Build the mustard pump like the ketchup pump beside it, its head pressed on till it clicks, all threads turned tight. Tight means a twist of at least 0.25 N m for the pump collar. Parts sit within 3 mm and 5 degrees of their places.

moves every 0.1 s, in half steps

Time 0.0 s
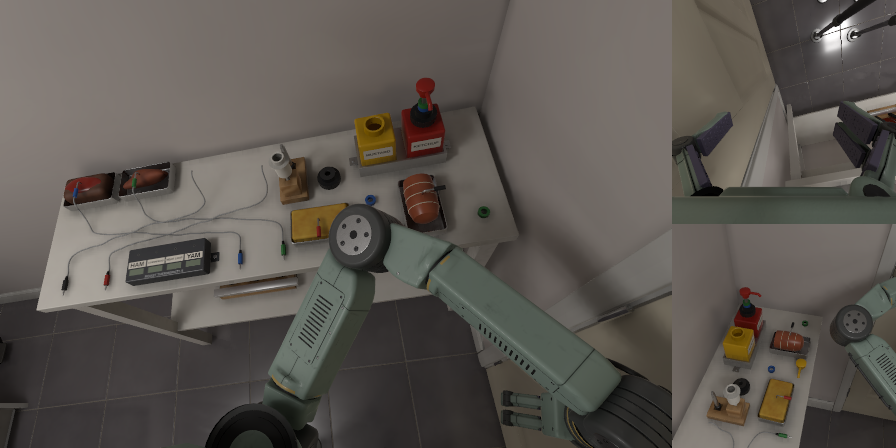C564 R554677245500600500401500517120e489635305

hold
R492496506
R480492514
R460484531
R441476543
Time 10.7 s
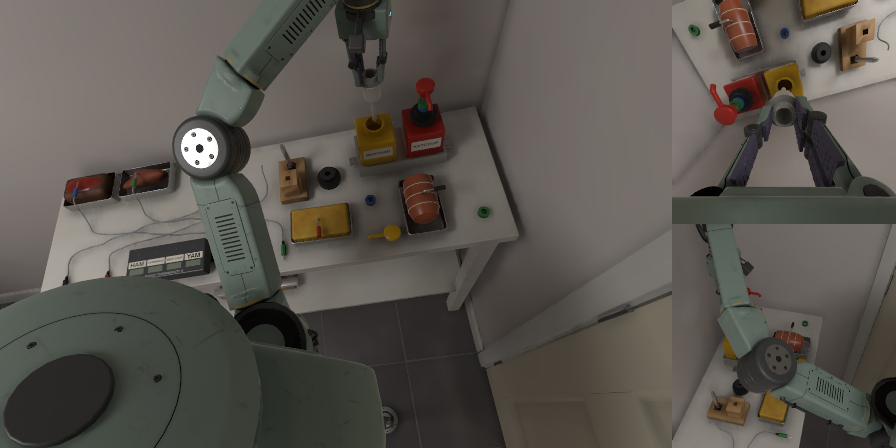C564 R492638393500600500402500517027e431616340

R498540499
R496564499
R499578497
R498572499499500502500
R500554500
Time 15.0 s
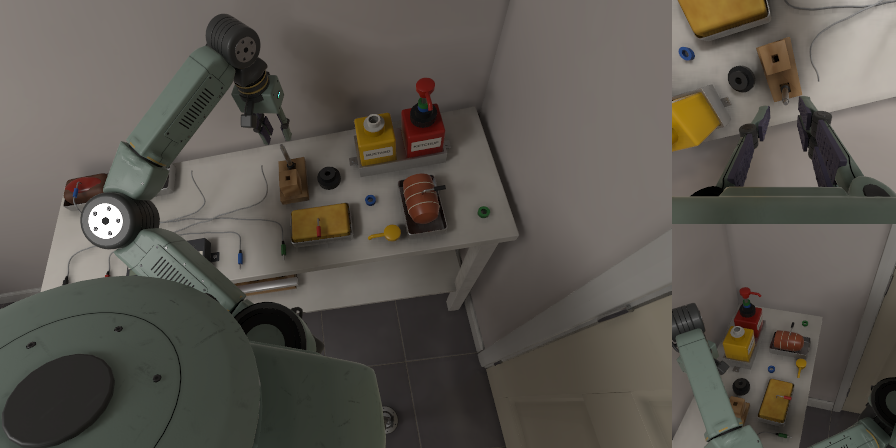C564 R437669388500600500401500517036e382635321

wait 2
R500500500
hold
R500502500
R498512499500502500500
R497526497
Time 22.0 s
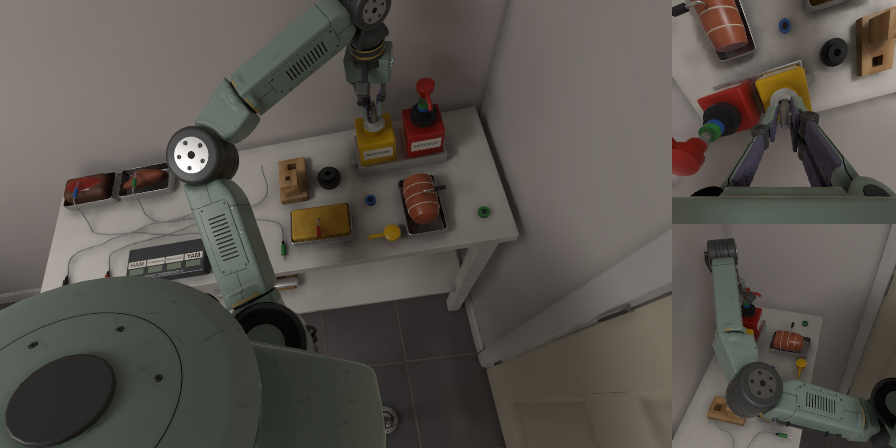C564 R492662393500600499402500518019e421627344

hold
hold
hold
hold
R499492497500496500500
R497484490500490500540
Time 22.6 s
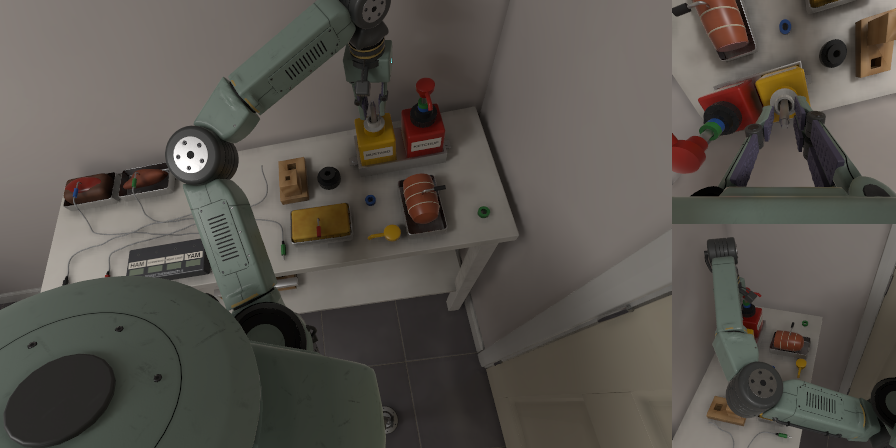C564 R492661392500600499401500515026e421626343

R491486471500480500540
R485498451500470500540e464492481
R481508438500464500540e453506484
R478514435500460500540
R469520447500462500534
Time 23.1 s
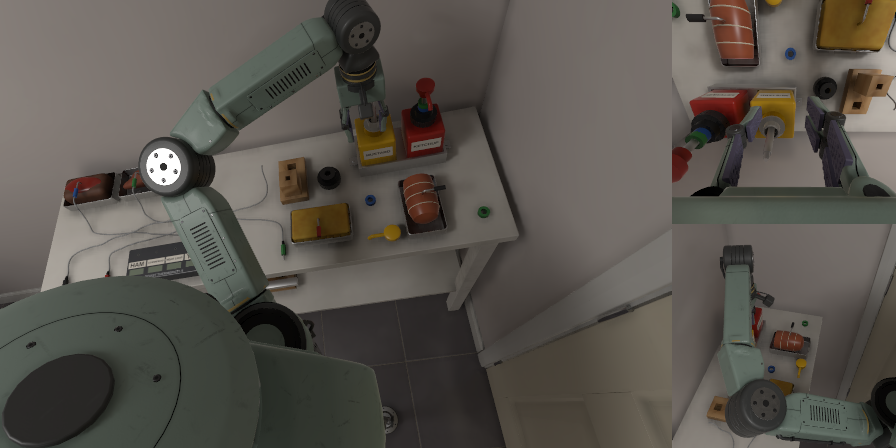C564 R487662378500600500401500485061e411625338

R461524461500462500500
R452528479498462499500e449524482
R448530493498460499500e453538490
R442534508498462499500
R440536515500462500500
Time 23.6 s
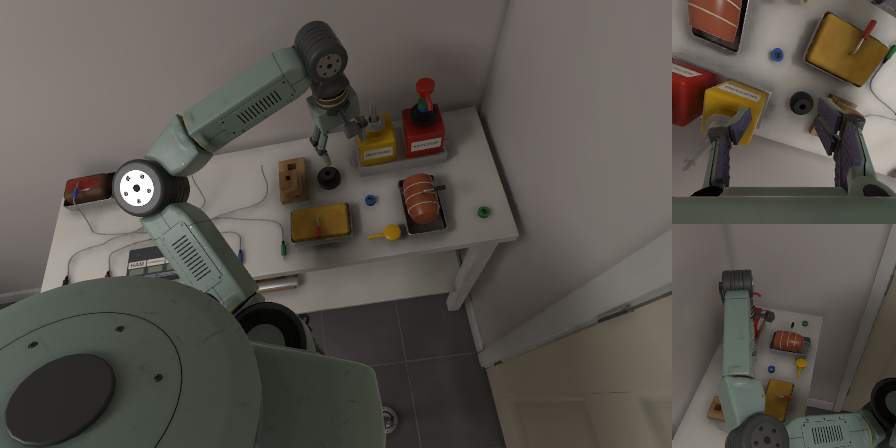C564 R473670375500600500413500450082e398630332

R442542516500462500500
R448546516500462500500
R459554514500462500500
R469558510500464500500
R480556508500468500500
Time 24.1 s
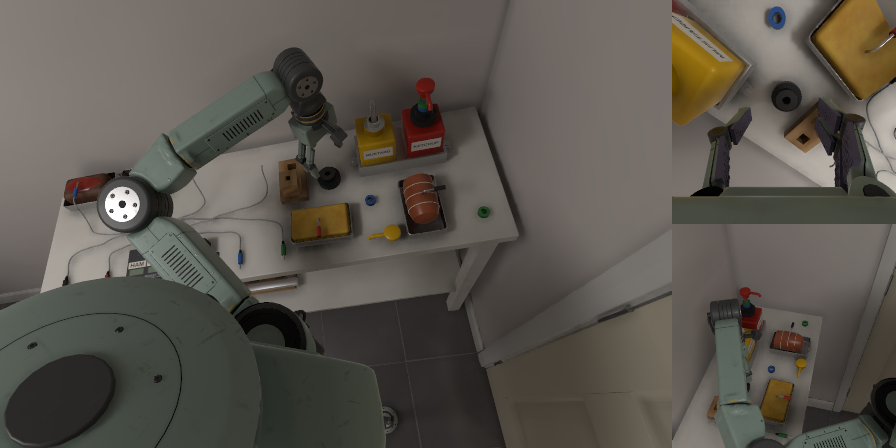C564 R461684379500600500436500423082e389634327

R490548503500474500500
R497534501499484502500
R500520500
hold
hold
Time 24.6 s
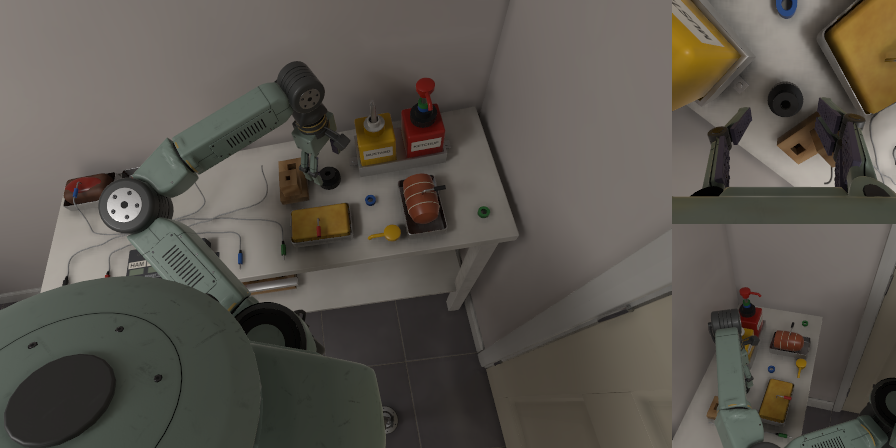C564 R461691379500600500444500417082e387637327

hold
R499518497
R499538496501500498500
R499550496
R499548497500500500487
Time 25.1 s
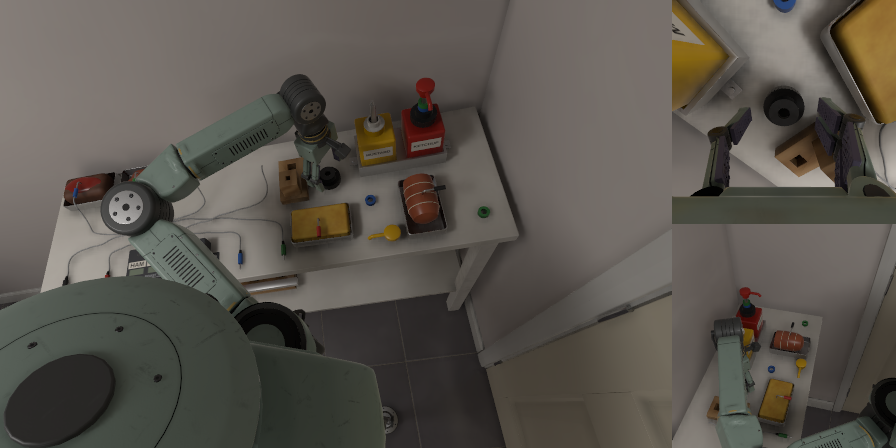C564 R460699379500600500444500417082e386640327

R500542500
R500530500
R500516500
hold
hold
R500500500500500500483
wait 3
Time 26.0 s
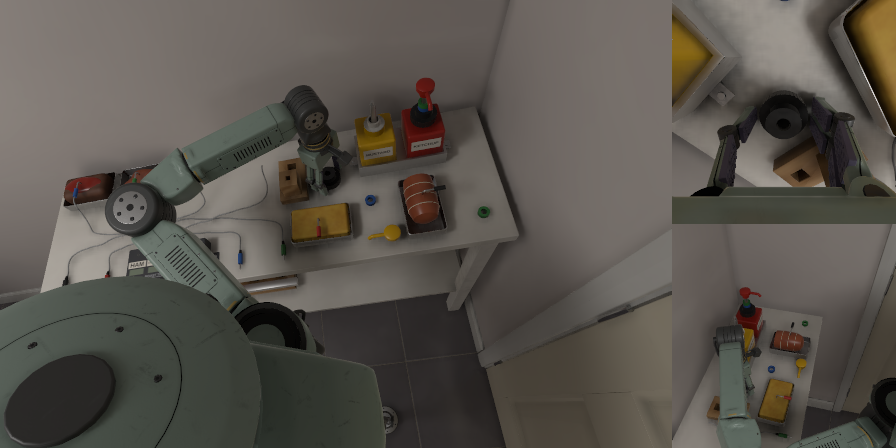C564 R460704379500600500444500417069e385643328

hold
hold
hold
hold
hold
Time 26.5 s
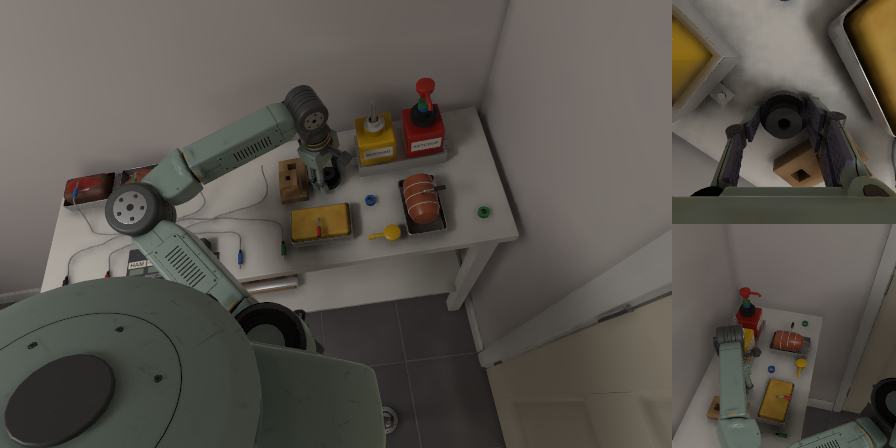C564 R460704379500600500444500417057e385643328

hold
hold
hold
R500484500500498500500
R500464500500494500500
R500438500500484500500
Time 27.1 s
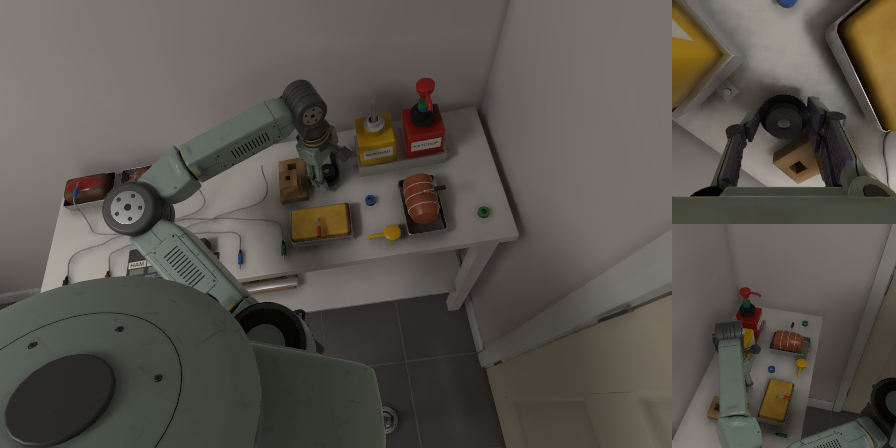C564 R460699379500600500447500415057e386641327

R502420501502472501500
R506412502500466500500e511474499
R508412503500466500500e515478505
R513418505500466500500
R520420509500464500500
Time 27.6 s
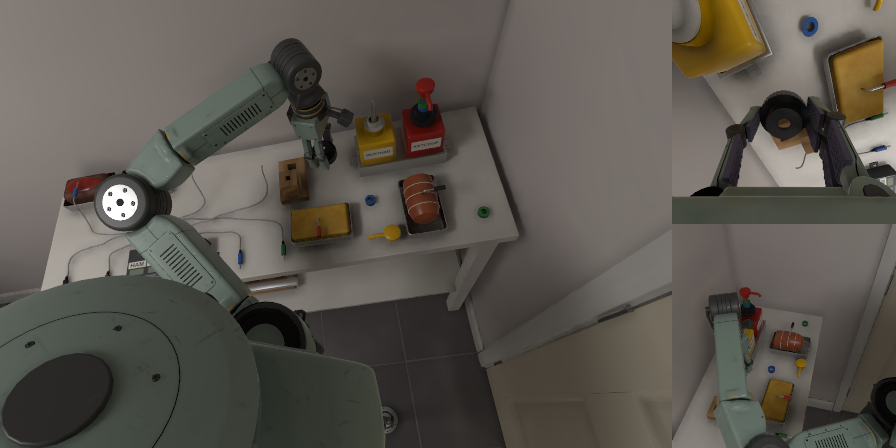C564 R463676379500600501476501403057e389632327

R526424511500464500500e538462511
R531432515500464500500e539482522
R537436517500464500500e547480524
R542440519500464500500
R550444521500464500500e558470522
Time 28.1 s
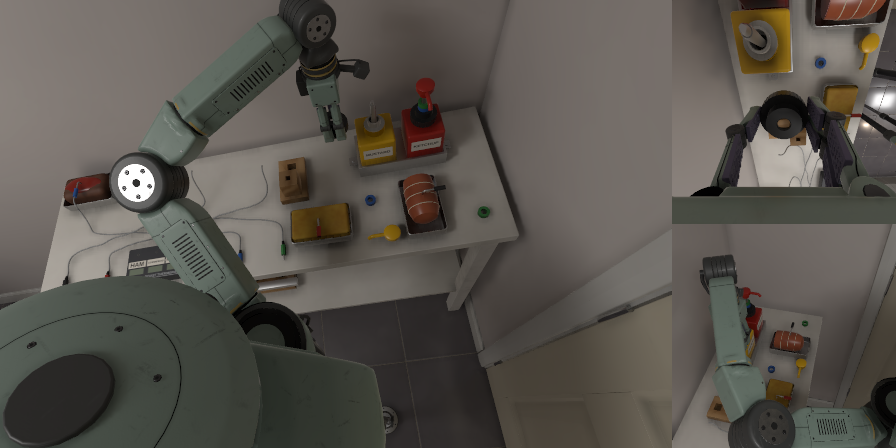C564 R472658384500600500510500400057e401623331

R555450525500464500500e563488532
R560456529500464500500e569490532
R562462530502466501500e574482525
R559470526502472501500
R548482521502480501500
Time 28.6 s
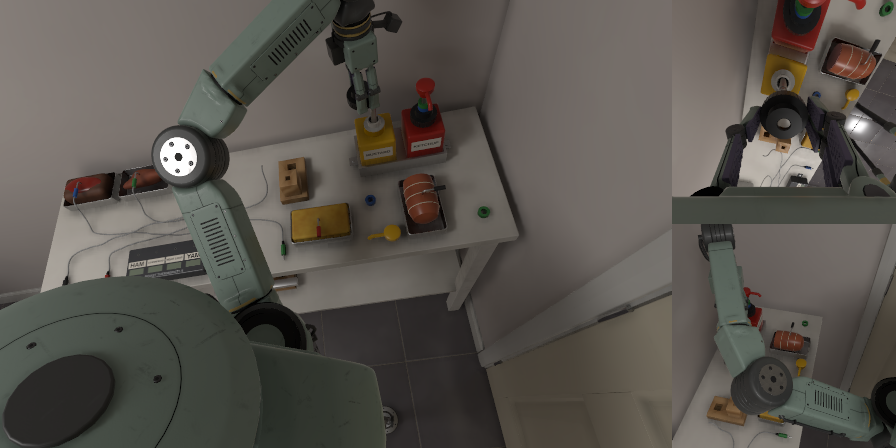C564 R488647391500600500539500408057e420619339

R531488515503486499500
R514494507501492498500
hold
R499502502500500500500
hold
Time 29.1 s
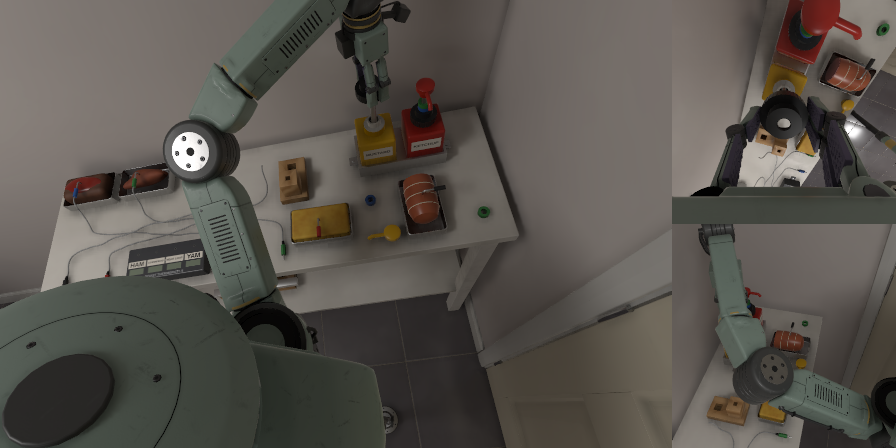C564 R491646393500600500544500410057e425618340

R500500500
R500502500
R500516500
R499536502
R501550503
R501558503
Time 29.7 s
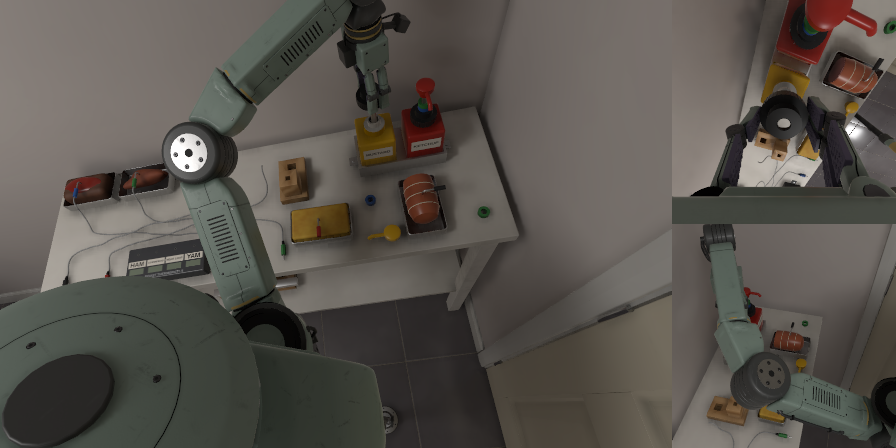C564 R491653393500600500544500410057e423621341

R500550500
R500540500
R500538500
R500540500
R500536500
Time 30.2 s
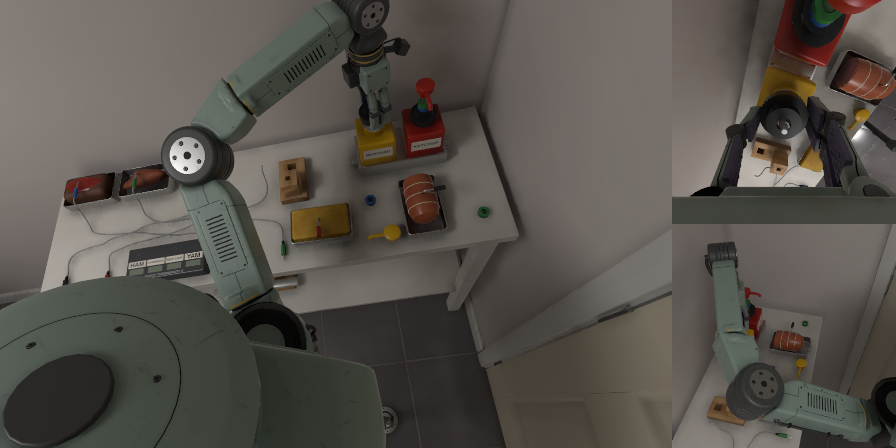C564 R491665393500600500543500410057e419626343

R500532500
R500526500
R498522499
hold
hold
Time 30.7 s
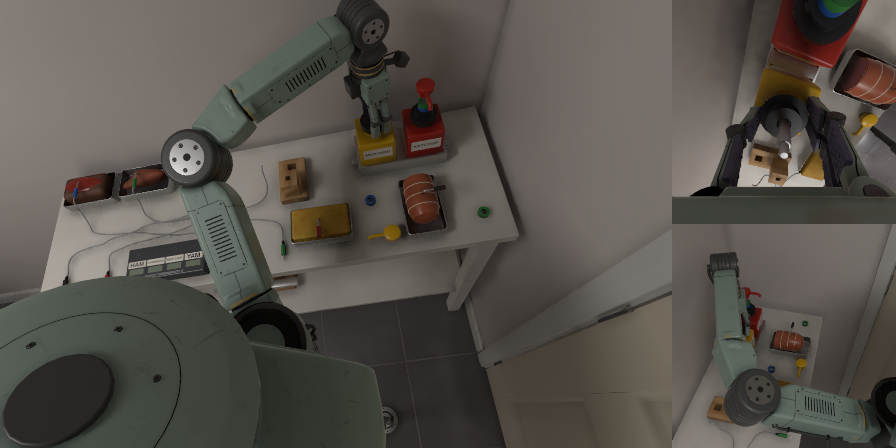C564 R491671393500600500544500410057e418628343

R500502500
hold
R500502500500508500500
R500502500500542500500
R500502500499580502500
R502502501499600502500
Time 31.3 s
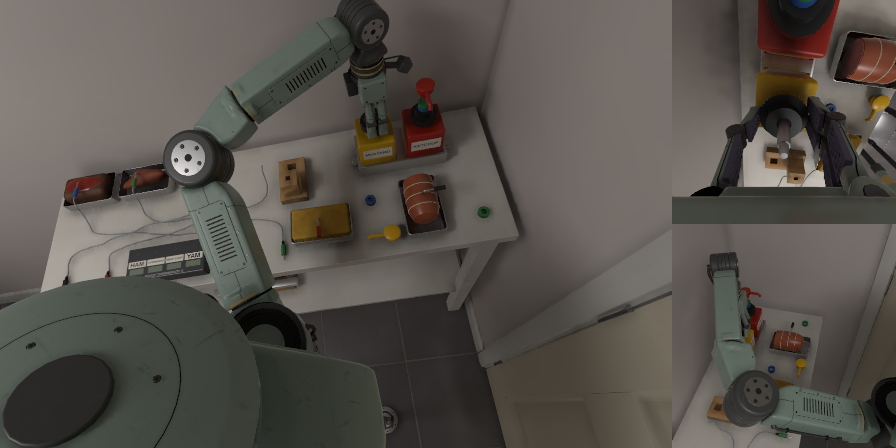C564 R491671393500600500514500401057e418631344

R502502501500604500500
R500502500500604500500
R500502500500604500500
R500502500500604500500
R500502500500604500500
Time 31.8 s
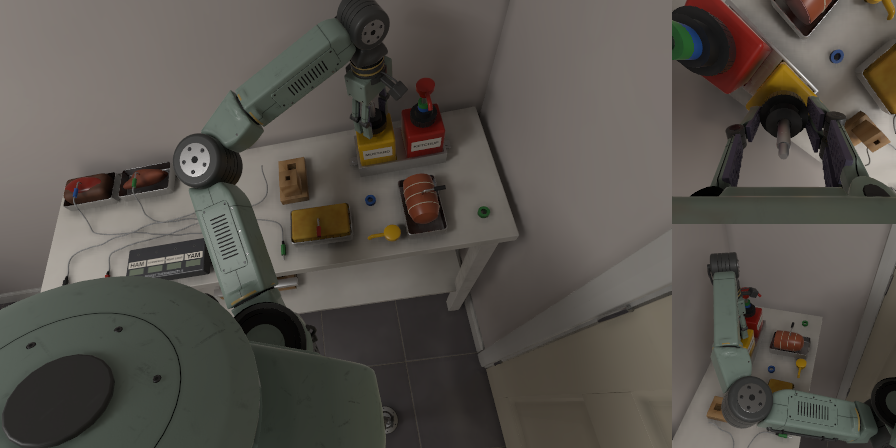C564 R491671393500600500427500432057e418637347

R502502501500602500500e502510505
R502502501500602500500e501494498
R501502498500602500500
R500500500500602500500
R500500500500602500500e503506503
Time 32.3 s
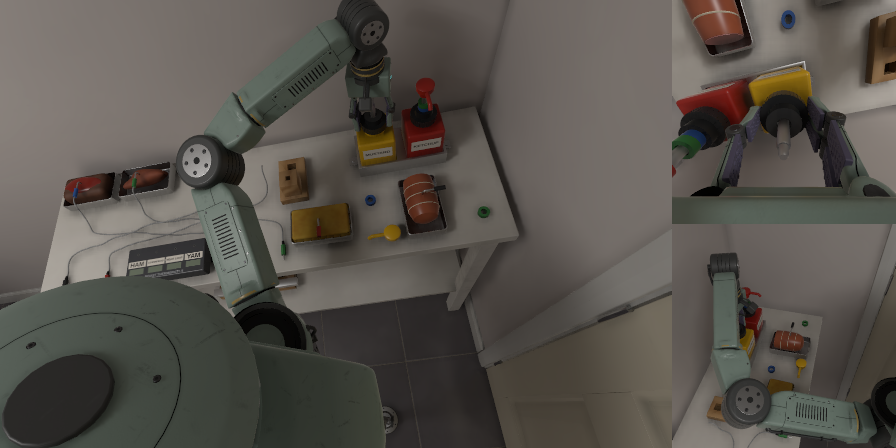C564 R491671393500600500402500521057e418639348

R501500498500598500500e499488496
R501500498500572500500
R500500500500540500510
R500500500500518500500
R500500500500506500500
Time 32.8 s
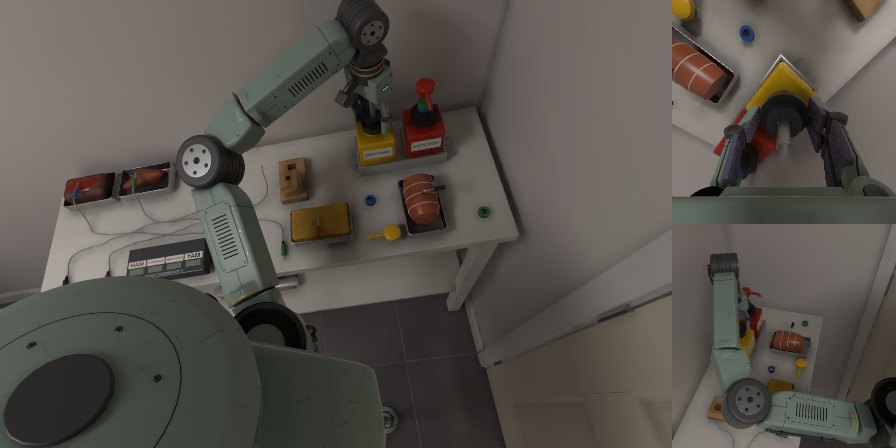C564 R491672393500600500428500570063e418639348

hold
R500500500500492500500
R500500500500454500500
R499500502500414500500
R499500502500396500500
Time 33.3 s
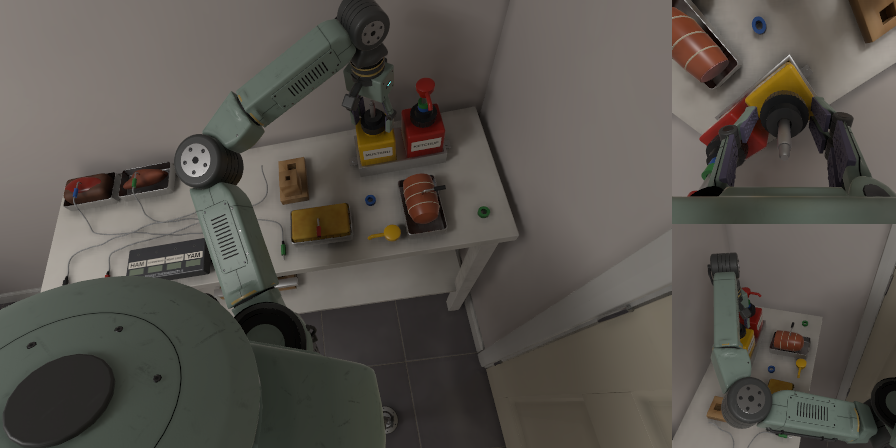C564 R491672393500600500410500543067e418637347

R500500500500392500500e498470487
R500500500500390500500
R500498500500392500500
R500500500500392500500
R500500500501392498500
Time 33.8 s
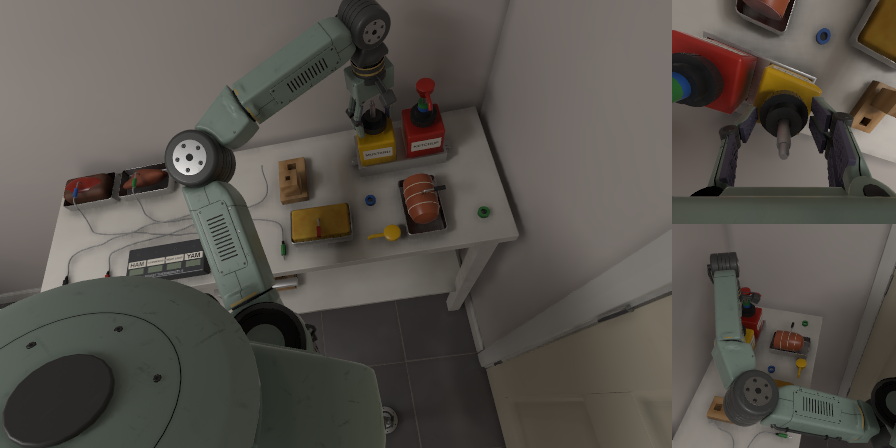C564 R491672393500600500416499446067e418630344

R500500500500394500500e497496497
R500500500500394500500
R500500500500392500500e499506502
R498500499502390501500
R500500500500392500500e499504502
